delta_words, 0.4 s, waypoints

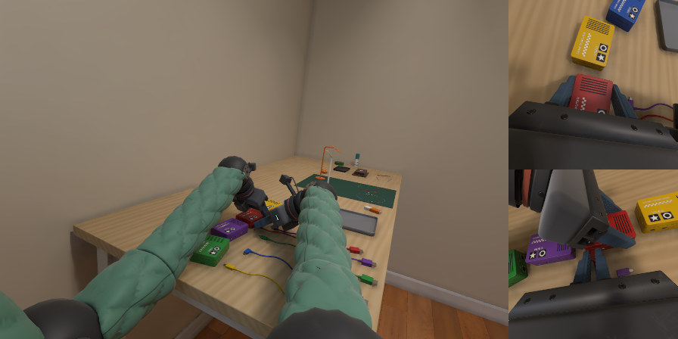R 47 339 744, -65 60 47, 59 0 81, 10. L 40 338 821, 39 75 53, 81 -1 -58, 63. Camera 360, 2 23 97, 100 -9 0

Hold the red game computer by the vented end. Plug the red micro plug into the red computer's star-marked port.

R right 0 tipaway 0 open 11 L left 1 away 1 tipaway 0 open 19
